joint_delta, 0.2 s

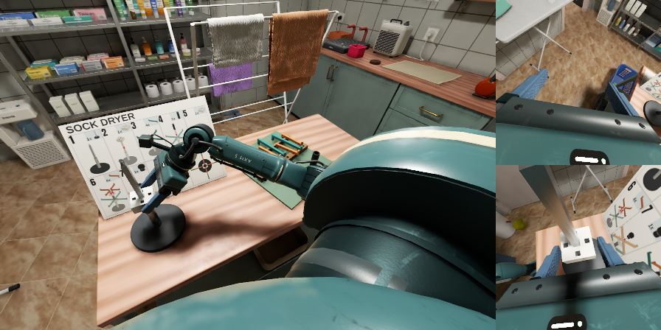R joints 32 35 -32 103 -105 69 -35, 495 -88 142, 25 72 -65, 95 -33 0, 68. L joints 59 121 -54 138 -108 44 47, 375 445 327, 76 14 -63, 18 -98 0, 110. Torso joints 471. Base. Head -43 44. Camera 89 -57 553, 53 -50 -69, -69 -73 0

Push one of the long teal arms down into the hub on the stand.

R502515511514515510505500 L500501500501500500500500 B500500500
